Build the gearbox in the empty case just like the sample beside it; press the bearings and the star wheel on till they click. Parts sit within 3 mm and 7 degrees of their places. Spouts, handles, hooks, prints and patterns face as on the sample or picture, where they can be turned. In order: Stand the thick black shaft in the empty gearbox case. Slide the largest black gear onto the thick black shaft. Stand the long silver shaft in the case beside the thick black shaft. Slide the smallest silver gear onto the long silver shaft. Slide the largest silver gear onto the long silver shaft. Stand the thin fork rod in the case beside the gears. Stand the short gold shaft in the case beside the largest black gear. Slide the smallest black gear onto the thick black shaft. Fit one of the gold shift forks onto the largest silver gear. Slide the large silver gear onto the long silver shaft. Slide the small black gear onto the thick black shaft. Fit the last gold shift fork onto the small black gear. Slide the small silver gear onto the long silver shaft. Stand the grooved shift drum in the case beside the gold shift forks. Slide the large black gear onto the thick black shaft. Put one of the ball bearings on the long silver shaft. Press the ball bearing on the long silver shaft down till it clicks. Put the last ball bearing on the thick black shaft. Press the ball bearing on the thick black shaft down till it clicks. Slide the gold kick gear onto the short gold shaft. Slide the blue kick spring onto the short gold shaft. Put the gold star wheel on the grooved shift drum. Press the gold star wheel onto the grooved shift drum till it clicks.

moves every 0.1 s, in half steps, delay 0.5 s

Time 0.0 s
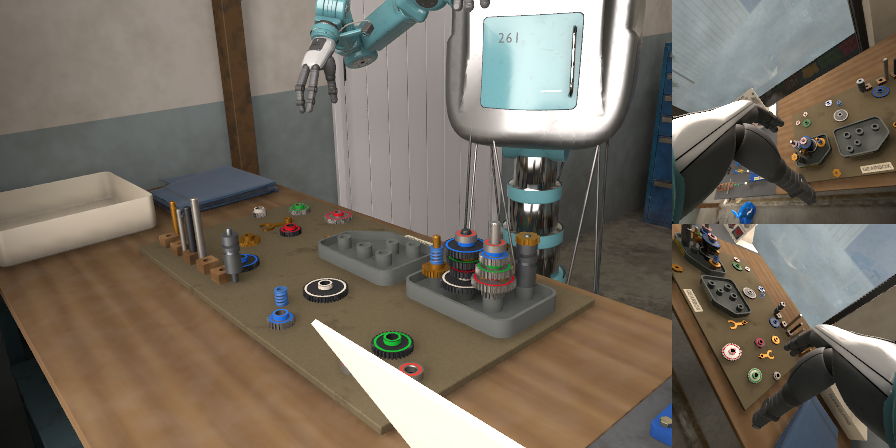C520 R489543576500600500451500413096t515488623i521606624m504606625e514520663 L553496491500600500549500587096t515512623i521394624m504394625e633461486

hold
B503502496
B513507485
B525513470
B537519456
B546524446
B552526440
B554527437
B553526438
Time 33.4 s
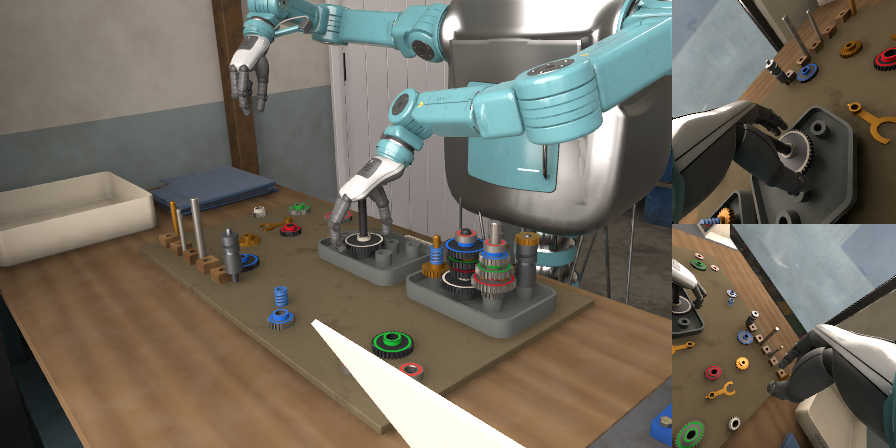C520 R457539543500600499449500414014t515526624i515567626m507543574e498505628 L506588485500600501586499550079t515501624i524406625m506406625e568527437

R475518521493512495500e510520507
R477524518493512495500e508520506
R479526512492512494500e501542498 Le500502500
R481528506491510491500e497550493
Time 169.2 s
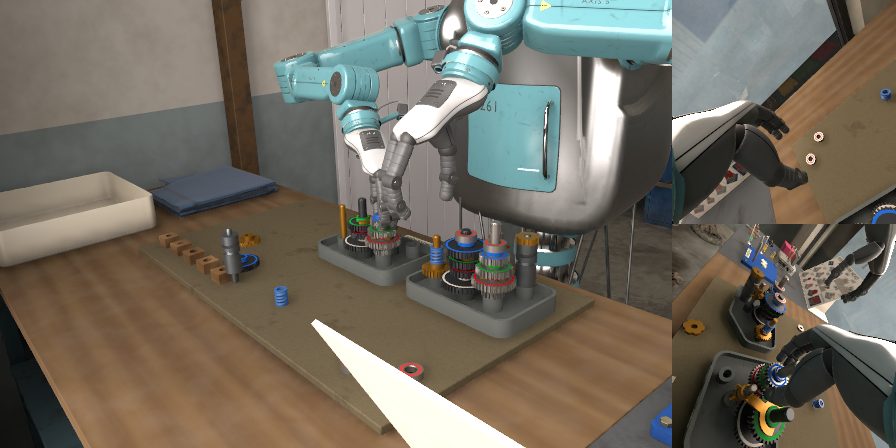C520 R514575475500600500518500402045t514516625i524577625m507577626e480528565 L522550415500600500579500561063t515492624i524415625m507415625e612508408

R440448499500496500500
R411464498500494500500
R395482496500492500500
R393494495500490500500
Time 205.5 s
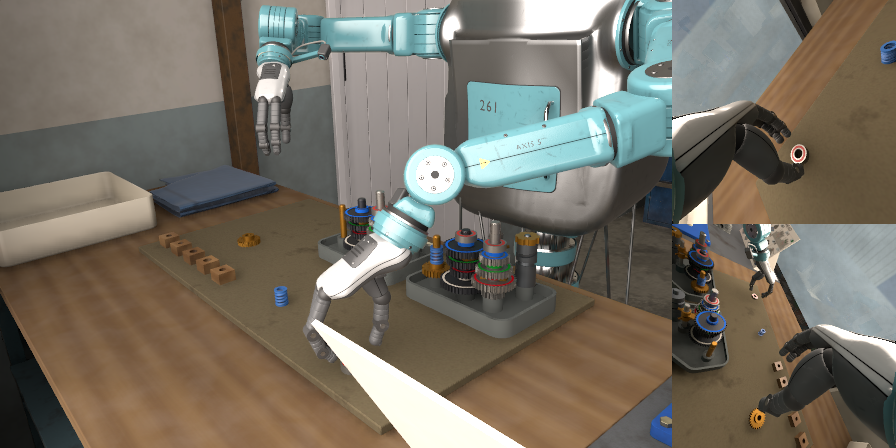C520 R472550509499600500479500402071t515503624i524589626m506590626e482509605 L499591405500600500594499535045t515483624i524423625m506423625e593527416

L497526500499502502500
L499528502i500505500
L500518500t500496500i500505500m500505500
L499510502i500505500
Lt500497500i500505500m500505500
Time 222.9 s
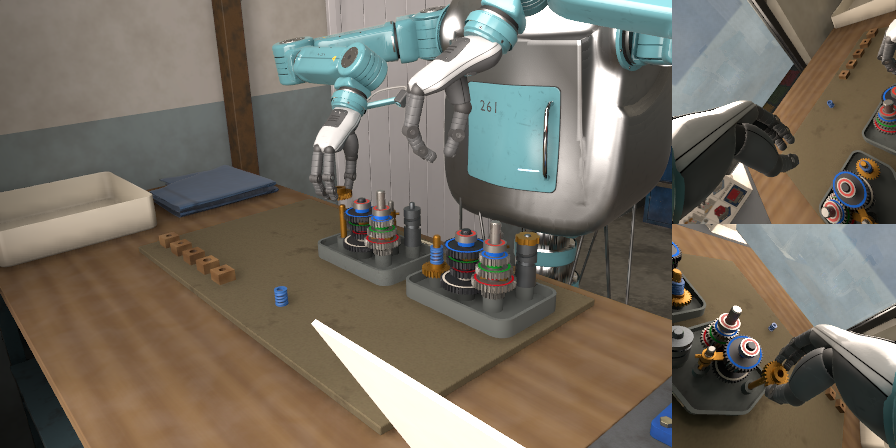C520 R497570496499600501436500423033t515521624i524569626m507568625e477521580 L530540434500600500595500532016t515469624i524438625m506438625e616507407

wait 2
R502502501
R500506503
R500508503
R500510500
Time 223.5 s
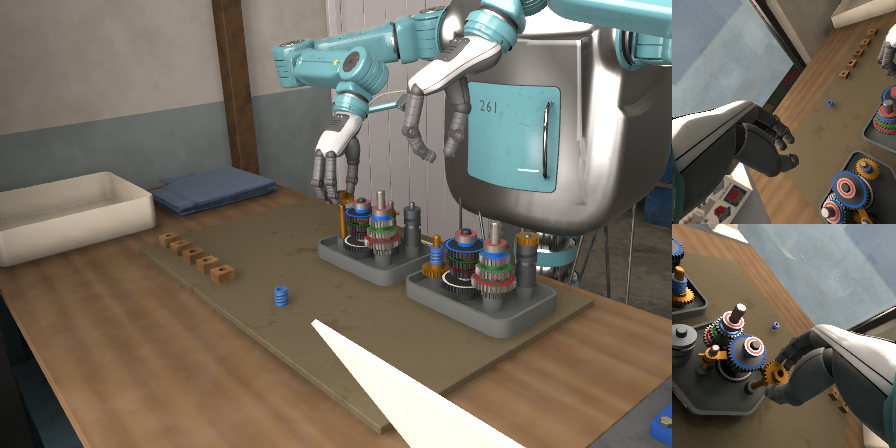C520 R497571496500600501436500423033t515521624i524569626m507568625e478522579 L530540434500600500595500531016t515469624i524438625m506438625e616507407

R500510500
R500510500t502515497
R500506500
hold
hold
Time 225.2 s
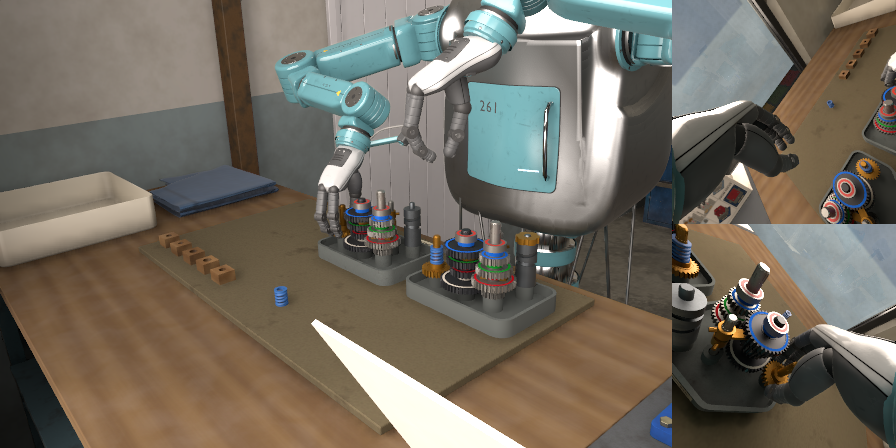C520 R498587496500600501436500423033t516521625i524569626m507568625e479529580 L530540434500600500595500532016t515469624i524438625m506438625e616507407

R500498500t500499500i500501500m500501500
Rt500499500i500501500m500501500
Rt500498500i500502500m500502500
Rt500498500i500502500m500502500
Rt500495500i500507500m500507500
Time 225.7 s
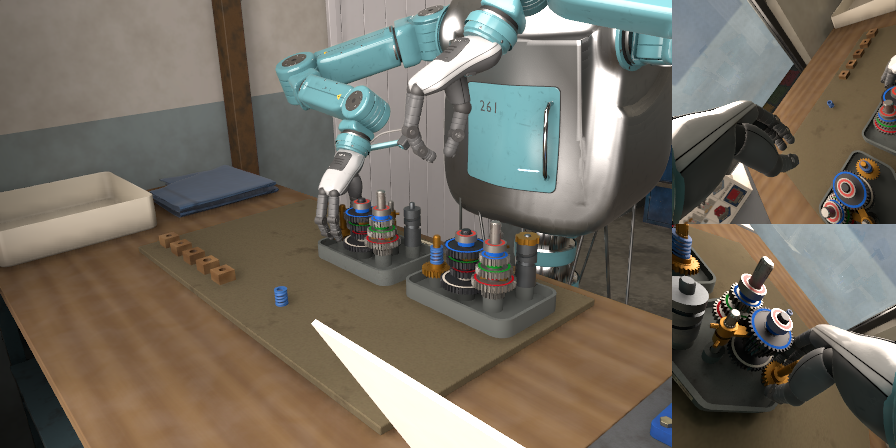C520 R498588496500600500436500423034t516520625i524569626m507568625e479530580 L530540434500600500595500531016t515469624i524438625m506438625e616507407

Rt500494500i500509500m500510500
Rt500496500
hold
R500498500t500506500i499495500m500495500
R500488500t500508500
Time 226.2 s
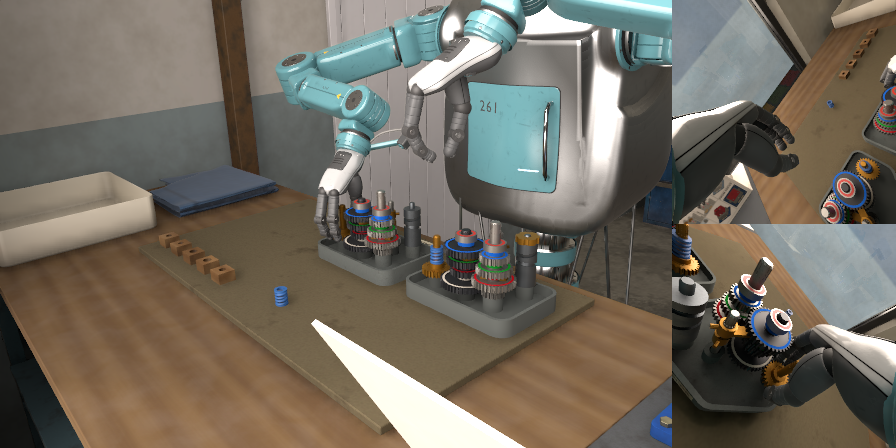C520 R498588496500600501436500423039t516517625i524572626m507571626e479530580 L530540434500600500595500531016t515469624i524438625m506438625e616507407

R500472500i500494500
R498450499t499502499i500498499
R494434491500502500500t500505499i500496499m500496499
R483430468t500502500i500498500m500498500
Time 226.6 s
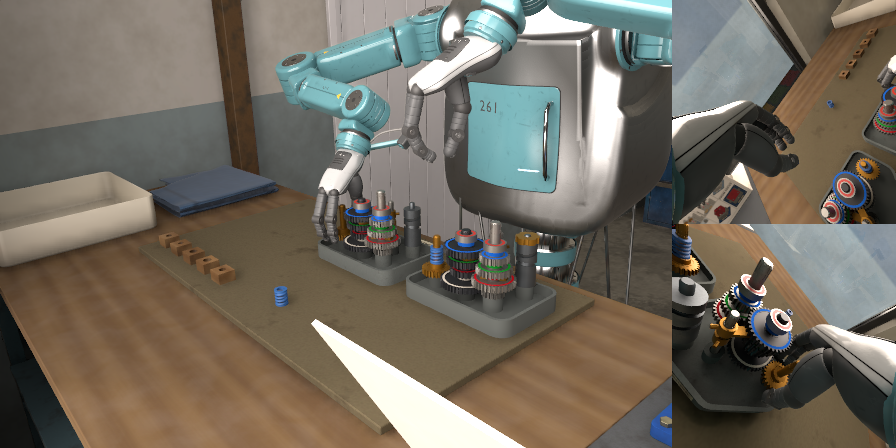C520 R498588496500600501436500423051t516514625i524579626m507579626e479530580 L530540434500600500595500532016t515469624i524438625m506438625e616507407

R471440445t500503500i500498500m500498499
R461466428t500508499i500495500m500496499e498474444
R455494419t500499500i500499500m499500500
R453514415i500501500
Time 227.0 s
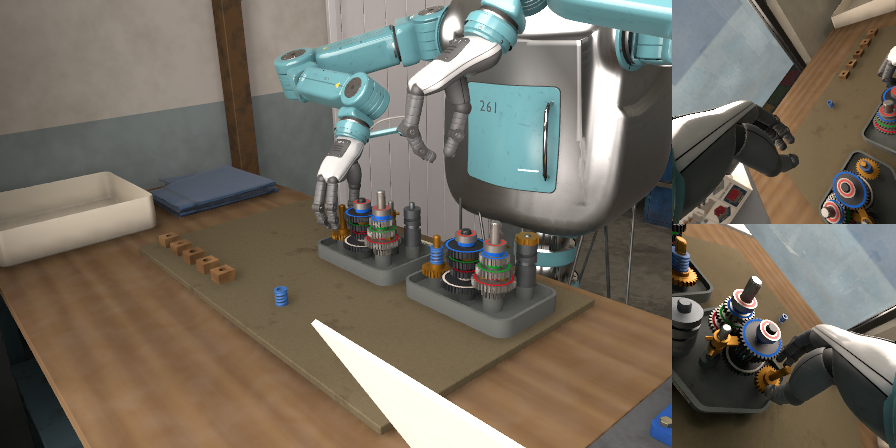C520 R497578495500600500436500423038t515521624i524573625m507574626e478526579 L530540434500600500595500531016t515469624i524438625m506438625e616507407

R451524414
R451526414m500501500
R453528415
R456536417e523512433
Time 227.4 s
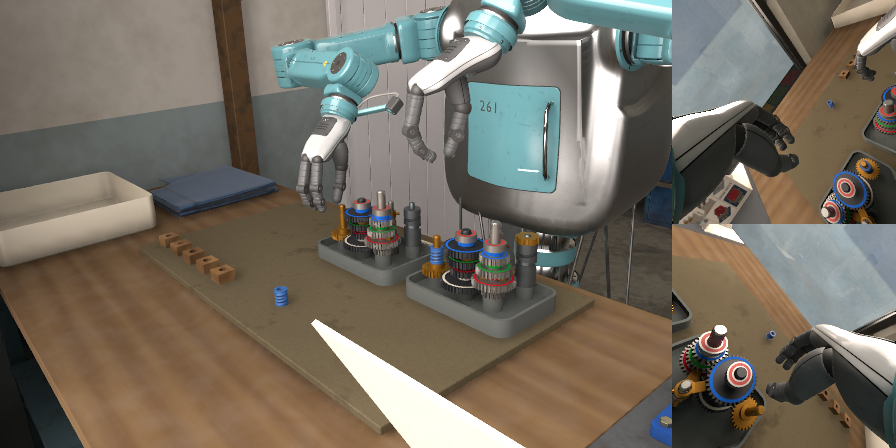C520 R491571484500600501436500423029t515526624i524570625m507570625e478521572 L530540434500600500595500532016t515469624i524438625m506438625e616507407

R460546425497500500500e526516435
R468554445
R480556466
R489542485
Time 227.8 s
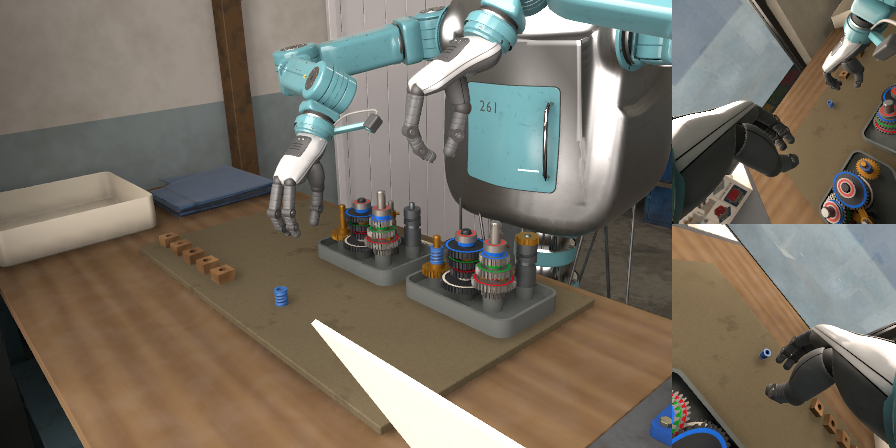C520 R481575466500600501436501423035t515522624i524572625m506572625e480523558 L530540434500600500595500532016t515469624i524438625m506438625e616507407

R496528495
hold
R502506501
hold
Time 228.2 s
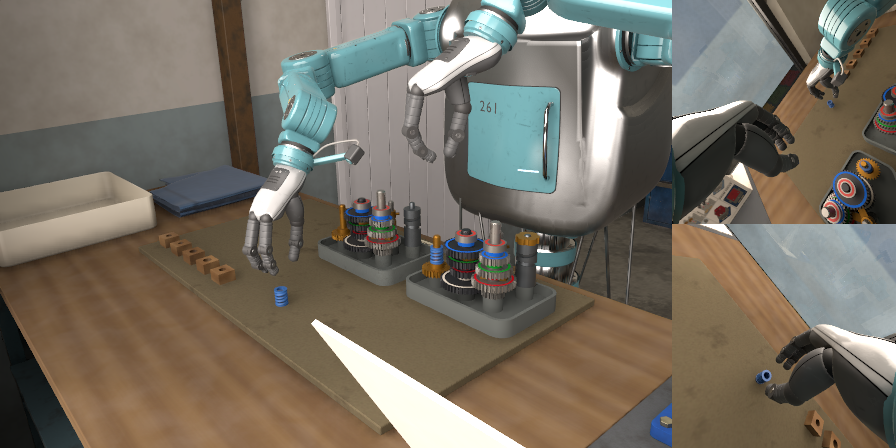C520 R474584452501600501436501423035t515522624i524572625m506572625e485526545 L530540434500600500595500532016t515469624i524438625m506438625e616507407

hold
hold
R500516500t500505500i500495500m500495500
R501528498
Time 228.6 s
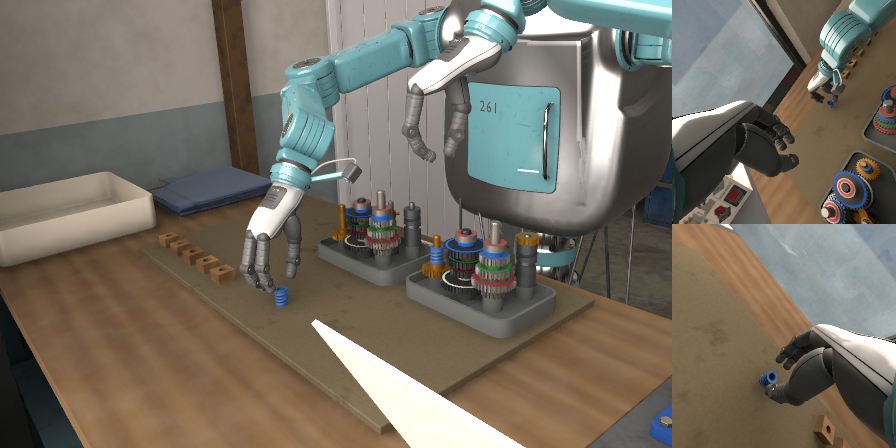C520 R473589451500600500436500423035t515522624i524572625m506572625e487530543 L530540434500600500595500531016t515469624i524438625m506438625e616507407

R503530500500498500500t500505500i500495500
R501520498t500504500i500495500m500495500
R500512500t500504500i500495500
Rt500504500i500495500m500495500
Rt499504500i500495500m500495500
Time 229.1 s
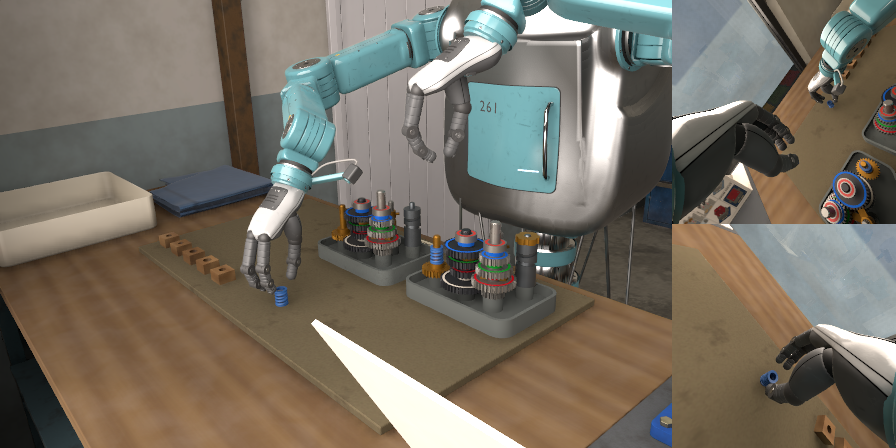C520 R473590451500600500436500423034t515522624i524571625m506571625e487530543 L530540434500600500595500532016t515469624i524438625m506438625e616507407

Rt499504500i500495500m500495500
Rt500504500i500495500m500495500
Rt500502499i500499499m500499499
Rt501507498i499498499m500498499
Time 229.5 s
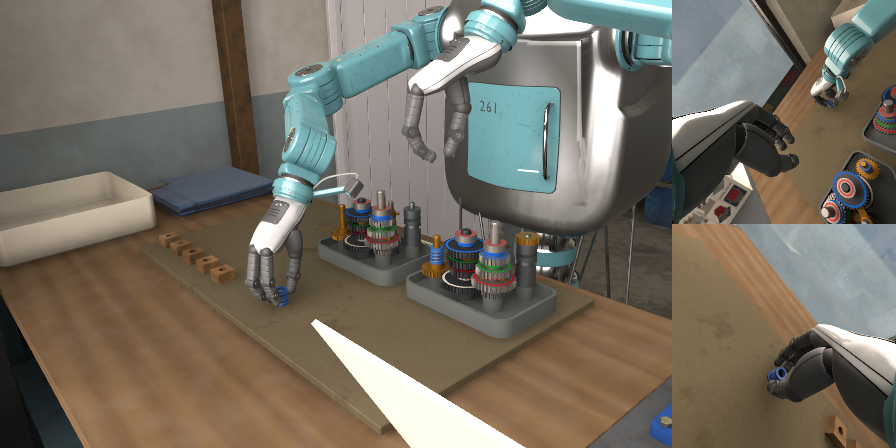C520 R473595451500600500436500423020t516529624i524563625m506564625e488533542 L530540434500600500595500532016t515469624i524438625m506438625e616507407

Rt501513496i499496498m500496497
Rt502514496i499494498m500495497
Rt501513496i499493498m500494497
hold
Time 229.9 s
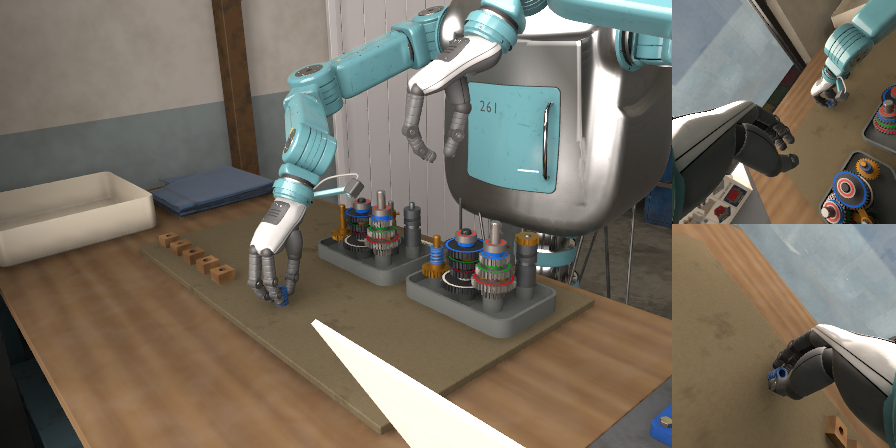C520 R473595451500600500437500423014t515531625i524559626m506560626e488533542 L530540434500600500595500532016t515469624i524438625m506438625e616507407

hold
R500486500
R500470503
R506450512
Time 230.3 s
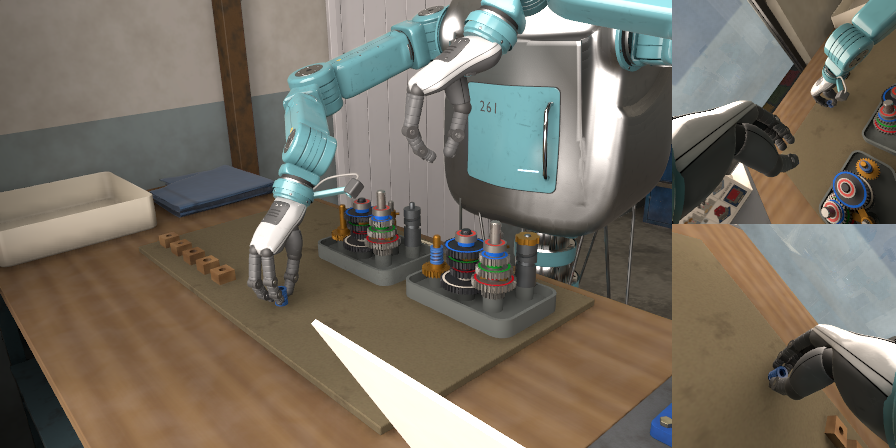C520 R473595451500600500437500423012t515533624i524559625m506560625e488533542 L530540434500600500595500531016t515469624i524438625m506438625e616507407

R516440526e477466528
R527438549e472464546
R537446568e470468560
R545454579
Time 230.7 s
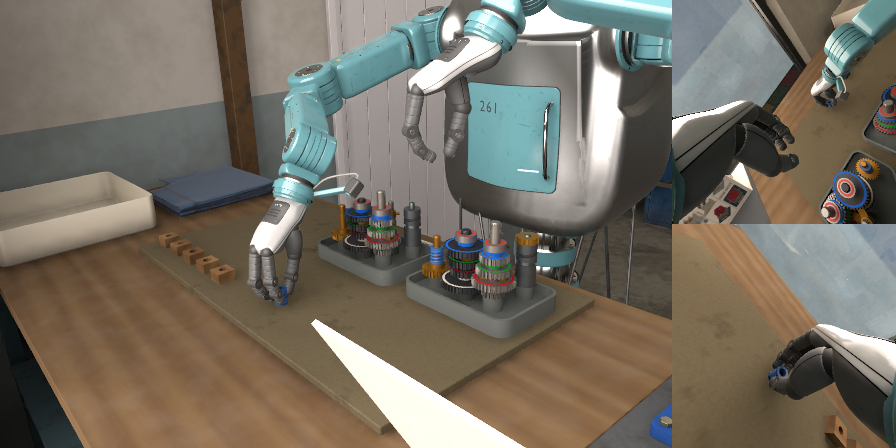C520 R473594451500600500437500423012t515533624i524559625m506560625e488533542 L530540434500600500595500531016t515469624i524438625m506438625e616507407

R547462583
R548464584
R547466585
R547468585
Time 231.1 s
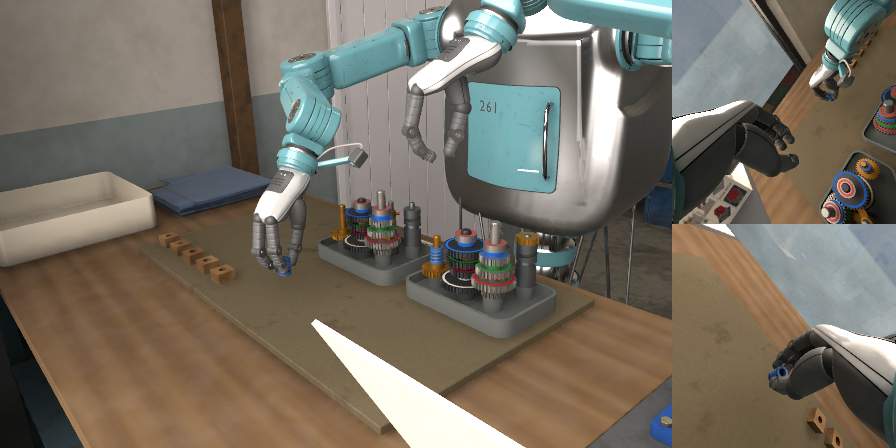C520 R476583456500600500437500423012t515533624i524559625m506560625e484527548 L530540434500600500595500531016t515469624i524438625m506438625e616507407

R546470584e493482559
R543478577e495482555
R538488567
R526502543
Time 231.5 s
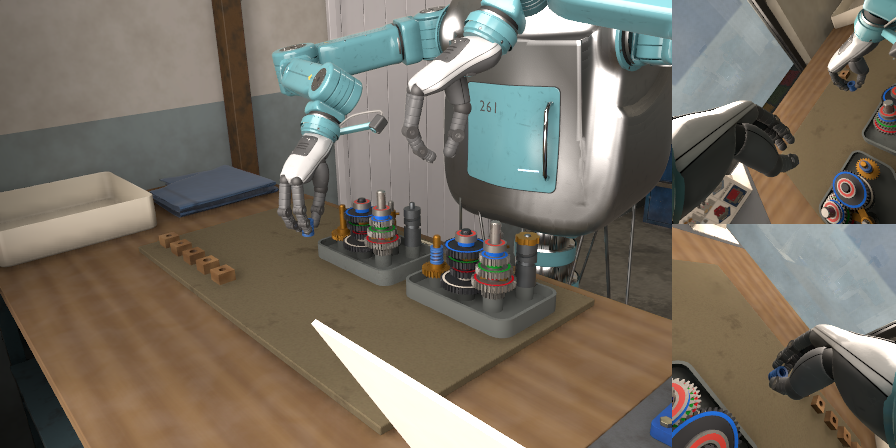C520 R487573475500600499437499423012t515533624i524559625m506560625e478522566 L530540434500600500595500531016t515469624i524438625m506438625e616507407

R512514521
R504514505
R500508500
R500504500
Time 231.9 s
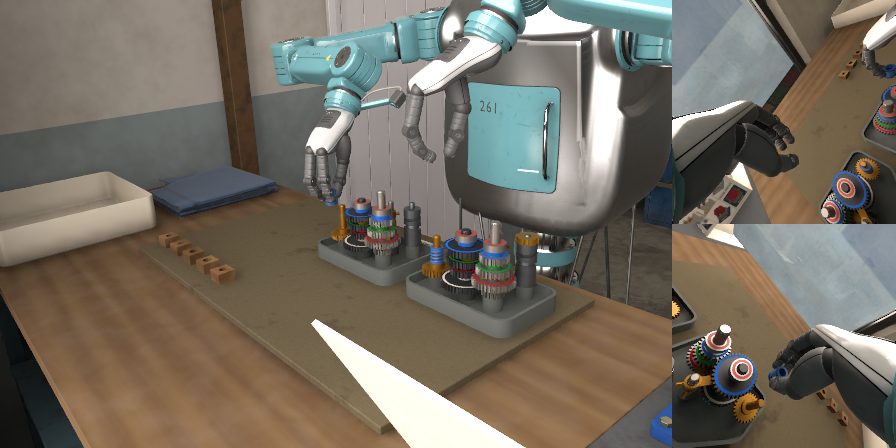C520 R495568490499600499437499423012t515533624i524559625m506560625e477520575 L530540434500600500595500531016t515469624i524438625m506438625e616507407

hold
hold
hold
hold
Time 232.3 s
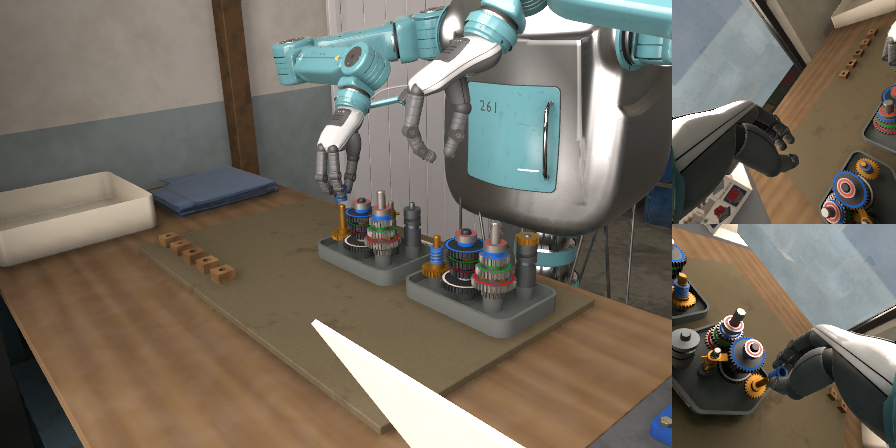C520 R498569496500600500436500423012t515533624i524559625m506560625e477521579 L530540434500600500595500532016t515469624i524438625m506438625e616507407

R500502500498500499500
R499504502495500497500
R499508504495500497500
R500510503496500499500
R500512500
R500512500
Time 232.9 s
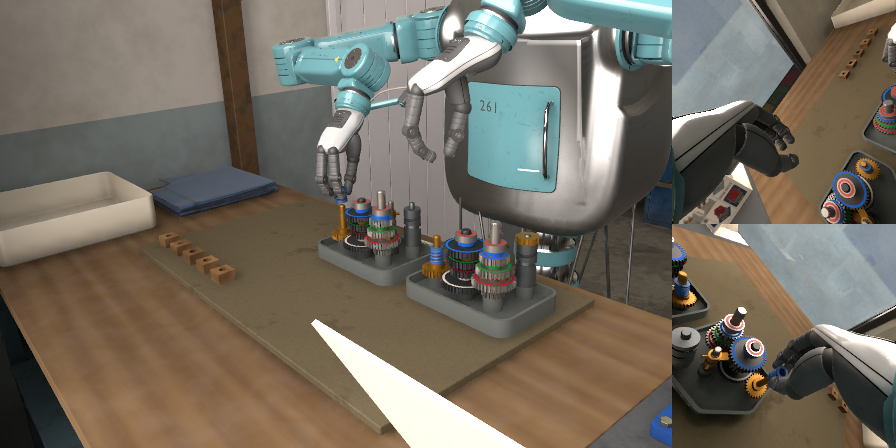C520 R498570496500600500437500423012t515533624i524559625m506560625e477521579 L530540434500600500595500531016t515469624i524438625m506438625e616507407

hold
hold
hold
R500516500
